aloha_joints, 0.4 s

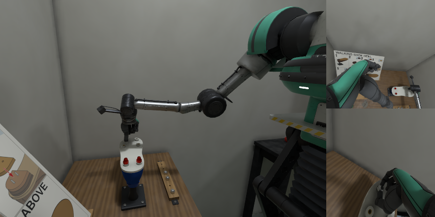R joints 32 16 -2 62 -22 -93 87, 518 -440 169, 1 1 -100, -8 -100 -1, 5, tips 17 32 106, 18 61 108, 7 43 67, -9 40 60, -21 40 54. L joints 71 18 -25 100 57 -106 85, 497 31 646, -4 -73 -68, -93 -23 29, 96, tips 15 12 123, 21 -106 124, 4 -106 125, -13 -107 122, -28 -104 102. Torso joints 428. Base. Camera 514 262 494, -23 -94 -24, -97 23 2
[1.234, 0.313, -0.437, 1.739, 0.989, -1.842, 1.490, 1.00, 0.015, 0.012, 0.123, 0.021, -0.106, 0.124, 0.004, -0.106, 0.125, -0.013, -0.107, 0.122, -0.028, -0.104, 0.102, 0.553, 0.277, -0.041, 1.087, -0.377, -1.615, 1.522, 0.05, 0.017, 0.032, 0.106, 0.018, 0.061, 0.108, 0.007, 0.043, 0.067, -0.009, 0.040, 0.060, -0.021, 0.040, 0.054, 0.428, 0.000, 0.000, 0.000]

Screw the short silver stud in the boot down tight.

[1.234, 0.312, -0.438, 1.737, 0.989, -1.842, 1.490, 1.00, 0.015, 0.012, 0.123, 0.021, -0.106, 0.124, 0.004, -0.106, 0.125, -0.013, -0.107, 0.122, -0.028, -0.104, 0.102, 0.814, 0.208, 0.019, 0.673, -0.479, -1.714, 1.892, 0.02, 0.017, 0.033, 0.106, 0.018, 0.060, 0.107, 0.007, 0.043, 0.065, -0.010, 0.040, 0.059, -0.021, 0.040, 0.053, 0.428, 0.000, 0.000, 0.000]
